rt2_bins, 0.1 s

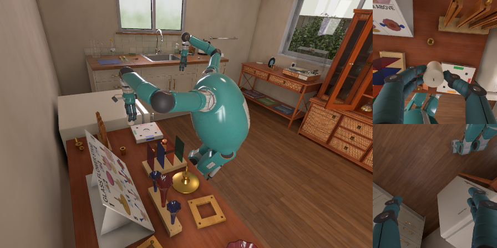R 325 -415 329, 0 0 -100, 0 100 0, 126, tips 0 -75 146, 12 74 147, -12 74 147. L 431 351 221, 1 1 -100, 71 -71 0, 30, tips 0 23 146, 12 -24 147, -12 -24 147. Base. Camera -34 1179 737, 16 -85 -51, -97 -22 8

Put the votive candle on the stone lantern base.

0 128 128 128 128 128 128 0 128 128 128 128 128 128 128 128 128 128 128 128 128 128 128 223 128 128 128 128 128 128 128 128 128 131 125 125
